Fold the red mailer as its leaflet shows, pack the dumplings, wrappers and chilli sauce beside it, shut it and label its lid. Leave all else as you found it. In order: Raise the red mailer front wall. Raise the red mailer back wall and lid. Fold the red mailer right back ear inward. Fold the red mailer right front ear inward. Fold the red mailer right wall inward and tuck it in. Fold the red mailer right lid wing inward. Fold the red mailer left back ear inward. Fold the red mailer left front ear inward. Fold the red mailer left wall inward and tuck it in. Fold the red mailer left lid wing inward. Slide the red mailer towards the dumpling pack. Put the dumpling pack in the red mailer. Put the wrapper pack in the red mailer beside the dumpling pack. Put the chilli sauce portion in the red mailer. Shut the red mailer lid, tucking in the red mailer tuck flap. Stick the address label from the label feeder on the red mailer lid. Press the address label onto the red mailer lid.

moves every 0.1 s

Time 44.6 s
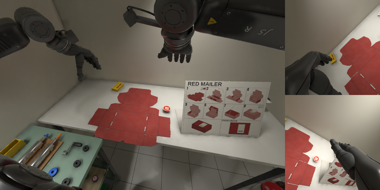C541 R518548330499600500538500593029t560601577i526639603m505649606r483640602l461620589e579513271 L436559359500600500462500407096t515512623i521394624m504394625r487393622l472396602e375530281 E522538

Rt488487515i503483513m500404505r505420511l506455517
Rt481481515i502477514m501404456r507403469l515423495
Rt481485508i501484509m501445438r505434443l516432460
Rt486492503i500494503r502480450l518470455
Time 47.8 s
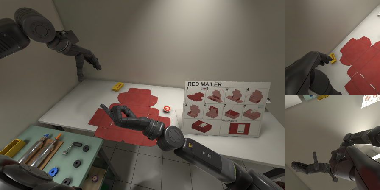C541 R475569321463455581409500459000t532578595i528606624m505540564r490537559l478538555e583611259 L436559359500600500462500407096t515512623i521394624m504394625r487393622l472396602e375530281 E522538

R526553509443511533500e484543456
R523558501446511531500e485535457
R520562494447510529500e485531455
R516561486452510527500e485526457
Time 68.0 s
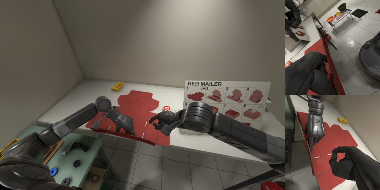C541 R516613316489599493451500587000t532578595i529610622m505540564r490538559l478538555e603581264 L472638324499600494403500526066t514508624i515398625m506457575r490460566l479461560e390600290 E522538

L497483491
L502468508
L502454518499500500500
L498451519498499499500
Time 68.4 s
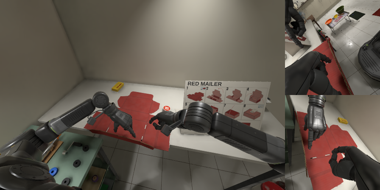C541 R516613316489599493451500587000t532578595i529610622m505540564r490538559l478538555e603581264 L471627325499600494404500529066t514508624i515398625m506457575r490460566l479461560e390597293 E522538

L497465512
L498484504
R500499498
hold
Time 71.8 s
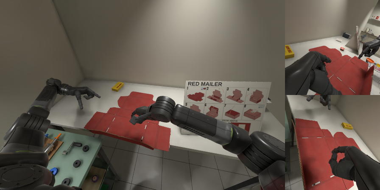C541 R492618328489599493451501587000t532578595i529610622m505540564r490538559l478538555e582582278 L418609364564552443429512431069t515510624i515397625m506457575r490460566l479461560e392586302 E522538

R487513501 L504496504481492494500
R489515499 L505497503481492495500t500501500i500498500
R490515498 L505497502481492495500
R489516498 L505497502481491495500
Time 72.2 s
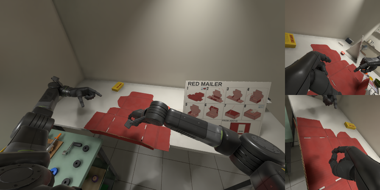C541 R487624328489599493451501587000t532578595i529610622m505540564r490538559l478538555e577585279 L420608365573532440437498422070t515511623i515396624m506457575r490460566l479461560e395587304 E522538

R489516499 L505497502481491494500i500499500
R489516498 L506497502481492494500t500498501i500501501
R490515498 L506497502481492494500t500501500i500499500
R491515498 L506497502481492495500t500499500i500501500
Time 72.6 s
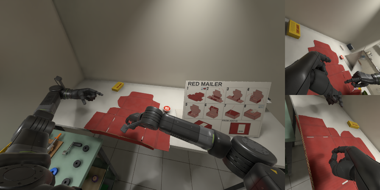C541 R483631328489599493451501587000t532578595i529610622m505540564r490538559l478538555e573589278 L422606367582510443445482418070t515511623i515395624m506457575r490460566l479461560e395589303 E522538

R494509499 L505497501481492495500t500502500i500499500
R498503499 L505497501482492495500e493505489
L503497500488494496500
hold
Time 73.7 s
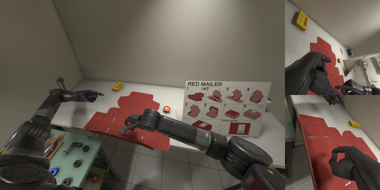C541 R481632328489599493451501587000t532578595i529610622m505540564r490538559l478538555e572590278 L423605368587494450451468419071t515512623i515396624m506457575r490460566l479461560e392592298 E522538

L501498498
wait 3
Rt500492509i498499500m500501501
Rt497470525i493498501m500501504r500500501
Rt489433531i490497502m501501506r500500502l500500501
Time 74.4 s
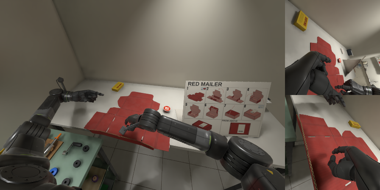C541 R481632328489599493451501587000t532568606i526609622m505541565r490538559l478538555e572590278 L423605368587494450451468419071t515512623i515396624m506457575r490460566l479461560e392592298 E522538

Rt487429519i491497502m501502508r500501505l501500502
Rt486442502i493497501l500501504
Rt492469495m500502504l500501503
Rl500501503
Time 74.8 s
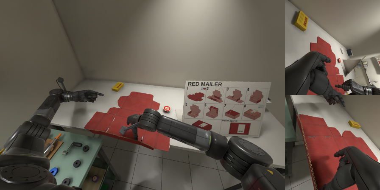C541 R481632328489599493451501587067t516492624i515605624m506543573r490539564l478539558e572590278 L423605368587494450451468419071t515512623i515396624m506457575r490460566l479461560e392592298 E522538

Rr500501502
Rr500501501
Rr500501501 Li501498499m500500501
Rr500501501 Li502498500m499498515r500501506l500501502
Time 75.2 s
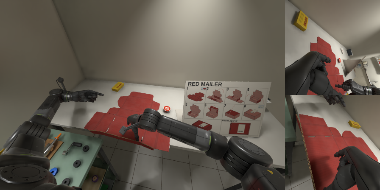C541 R481632328489599493451501587072t515488623i515606624m506543574r490540565l479539560e572590278 L423605368587494450451468419071t515512623i515396624m506457575r490460566l479461560e392592298 E522538

Li504498500m498484537r499495532l502504516
Li505498500m498452546r497466552l498486541
Lm499443531r499439544l493452544
Lm500456511r499442520l490437523
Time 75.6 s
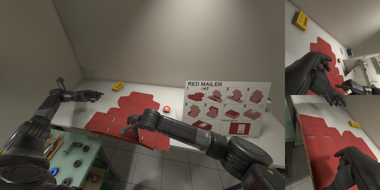C541 R481632328489599493451501587072t515488623i515606624m506543574r490540566l479539560e572590278 L423605368587494450451468419093t515512623i521395624m504414625r490427620l477445604e392592298 E522538

Lm500480500r498471502l495457502
Lr499487498l499478493
R501500499 Lm500498500l501491496
R502506500 L500495497
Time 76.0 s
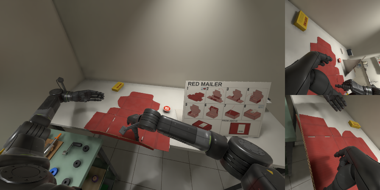C541 R481633328489599493451500587072t515488623i515606624m506543574r490540566l479539560e572590278 L423605368587494450451468419096t515512623i521395624m504394625r488394622l472398603e392592298 E522538

R503515502 L500490496r500499500l500498499
R503520502 L500487494
R502519502 L500486494500499500500
R501511499506500500500e500506497 L500489495
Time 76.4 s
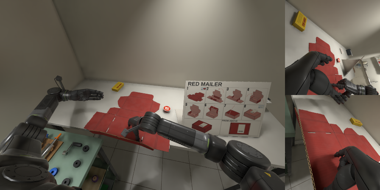C541 R482639329489599493451501587072t515488623i515606624m506543574r490540566l479539560e571593277 L423602367587494451451468419096t515512623i521395624m504394625r487393622l472396602e389591295 E522538

R500502496513500499500e504506496
R501499494517500498500e506508493
R500499494519500499500t500501500e505512491
R500499494519500499500
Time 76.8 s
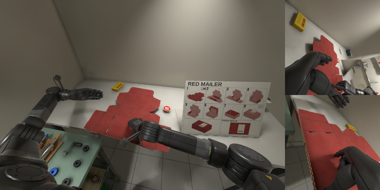C541 R482639329491599512450485586073t515487623i515606624m506543574r490540566l479539560e574596275 L423600366587494451452468418096t515512623i521395624m504394625r487393622l472396602e388591295 E522538

R500499493520500499500i501500500
R501500493520499498500t501502501
R500500493520499499500
R501500494519499499500t501502501
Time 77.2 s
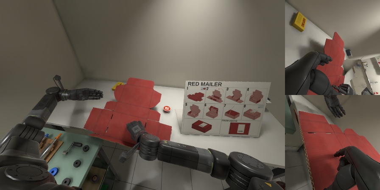C541 R482638328493594533449468580073t515487623i515606624m506543574r490540566l479539560e575601271 L423600366587494451452468418096t515512623i521395624m504394625r487393622l472396602e388591295 E522538

R501500494519499499500
R501501494520499498500t501502501e500516487
R500501494520499498500e500515487
R500501495520499498500e500515487
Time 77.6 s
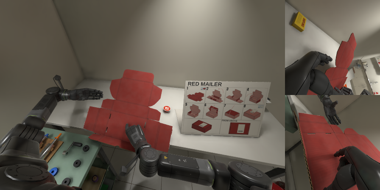C541 R481637326495581558447449567072t515487623i516606624m506543574r490540566l479539560e575607266 L423600366587494451452468418096t515512623i521395624m504394625r487393622l472396602e388591295 E522538

R501501495519499499500t502502501e499515486
R501501497515499499500i500499500
R501501499i499499500
Ri499500500
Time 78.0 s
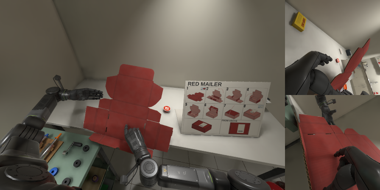C541 R481636325496570572445439556072t516487623i515605623m506543574r490540566l479539560e575611262 L423600366587494451452468418096t515512623i521395624m504394625r487393622l472396602e388591295 E522538

hold
hold
Rt500503501
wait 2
Ri500499500 L502500501
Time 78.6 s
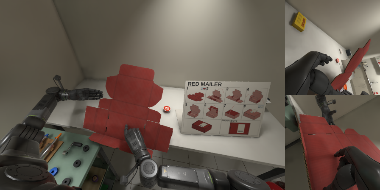C541 R481637325496570572445439556072t516488623i515606624m506543574r490540566l479539560e575611262 L423600366587494451452468418096t515512623i521395624m504394625r487393622l472396602e388591295 E522538

Rt499503501i500498500
hold
Ri500497501
Ri501496502
Ri501495502
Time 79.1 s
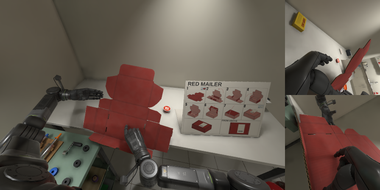C541 R481637325496570572445438556071t516487623i515604624m506543574r490540566l479539560e575611262 L423601367587494451452468418096t515512623i521395624m504394625r487393622l472396602e389591295 E522538

Rt498503501i500494502
Ri500495501
hold
L511498497
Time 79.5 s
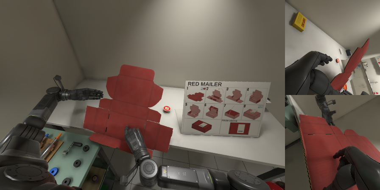C541 R481637325496570572445438556069t516487623i516599626m506543574r490540566l479539560e575612262 L423601367587494451452468418096t515512623i521395624m504394625r487393622l472396602e389591295 E522538

L524497493
Rt498504501 L533497490500501500500
L535497490
Ri500498500 L535497491499501500500e495504489
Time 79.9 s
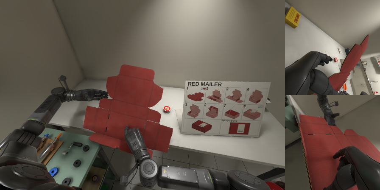C541 R481637325496570572445438556069t516487623i516599625m506543574r490540566l479539560e575612262 L434600364586494450451468419096t515512623i521395624m504394625r487393622l472396602e387594290 E522538

Rt497504501 L534497491
R502500505496502500500 L524500492504504501500
R502501507490504500500i499497501 L511505494511507502500
R502502509486506500500 L501509497515509502500
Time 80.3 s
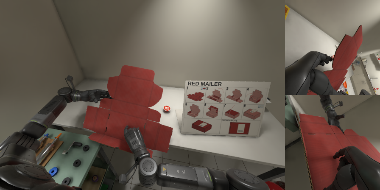C541 R481637325497574567446442561068t515487623i516598625m506543574r490540566l479539560e574611264 L442600360584498446447472420096t515512623i521395624m504394625r487393622l472396602e386595289 E522538

R502503509485506499500i499496501 L499510497515509502500
R503504510484506499500t499504501 L498510495515509503500
R504505510483505498500t500504501e490488514 L499512493516510504500
R504506510483505497500t501504501e489486515 L499514491516510505500i500505502
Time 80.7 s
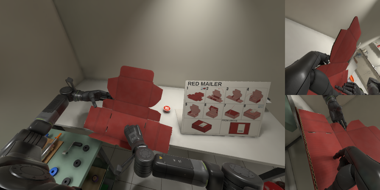C541 R481637327501586551450456575068t513488623i515597626m506543574r490540566l479539560e571608267 L441605359577513438439487422096t515512623i521389622m504393625r487393622l472396602e390596293 E522538

R504507510482505496500i501497501 L499514489515510506500i500507503
R504508509482504496500t502504501 L499515488515510506500i500508503
R504509508482504496500 L499515487515510506500i500507503
R504511507482503495500t502505501 L499515488516510506500i501507502m500502500
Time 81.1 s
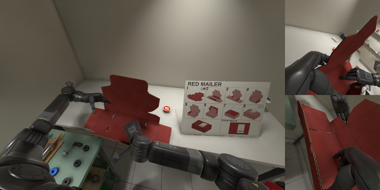C541 R481638328507595532452475584068t513487622i516597626m506543574r490540566l479539560e567604272 L440612355568532434431497428096t515512623i520393624m504393625r487393622l472396602e390596293 E522538

R503512507481502495500t503505501i500498500 L498514488516510506500
R503513506481502495500 L498514488516510506500
R504514506482502495500t503505501i500499500 L498515489514510506500i501500500m500499500
R504514504487502496500t504505501 L500510496506504503500i502497499m500499500
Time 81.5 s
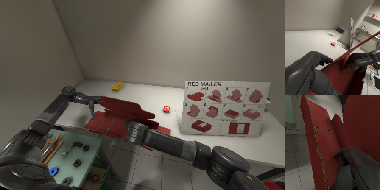C541 R481640329512599509452498588068t513488622i515598626m506543574r490540566l479539560e561599277 L438618350556551434422505438096t515512623i520400626m504394625r487393622l472396602e389596292 E522538

Rt505504501i501498501 L503504505495497498500i502496499
Rt500498500 L506501512487492495500i501495498
Rt498496500 L508500515484491494500i500495498
Rt498496499 L507499515484491494500i499497499
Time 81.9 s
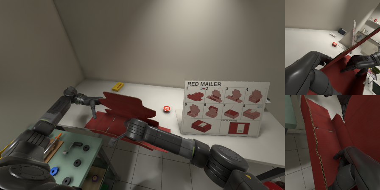C540 R480639330512599507453499588065t516490624i514596626m506543574r490540566l479539560e560599277 L440619353563541433427502432096t515512623i523397625m504393625r487393622l472396602e391598294 E522538

Rt499496499i503500500 L507498514484491494500i499496499
Ri503501500 L507499515484490494500i499496499
Ri503502500 L507500515485491495500
Rt500497499 L508502516485491496500i499500500
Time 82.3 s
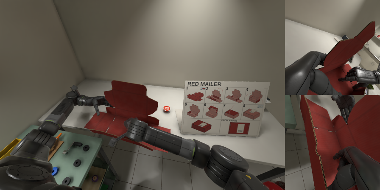C541 R480639330512599508453499588067t514488623i515596626m506543574r490540566l479539560e560599277 L442618358573521435435492424096t515512623i522392623m504393625r487393622l472396602e395601296 E522538

Ri503502499 L508504518484491496500m500501500
R505513501i503503499 L509507519483490497500
Ri503504499 L508508520483490497500i499502501
Rt501498499i503503500 L509508520484491497500
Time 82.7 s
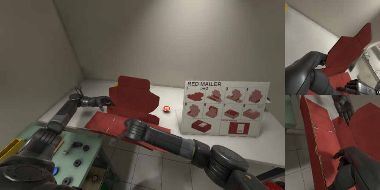C541 R480639330512599508453499588067t514488623i515597625m506543574r490540566l479539560e560599277 L445619365582504442445478420096t515512623i521393624m504394625r487393622l472396602e399602298 E522538

L508508520484491497500
R505505501494501499500i503502500e500491505 L507506515489493498500i501501500
R506496502492501502500t501504502i502496502e506482510
R510485502492502507500t501502500i502499501e517476511 L501500502499499500500i501500500
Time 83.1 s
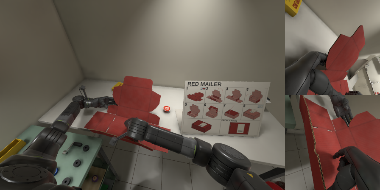C541 R481639329510599505453501588068t515488623i517598626m506543574r490540566l479539560e562596278 L448621371586493450451467419096t515512623i521395624m504394625r487393622l472396602e402604299 E522538

R514476501495502511500t500505502i500495501e528474507
R521477498497503511500t500502501i499502499e532481501
R526488497498504508500t500504501i498507498e529492495
R528497497497505506500t500505501i498507498l500500499
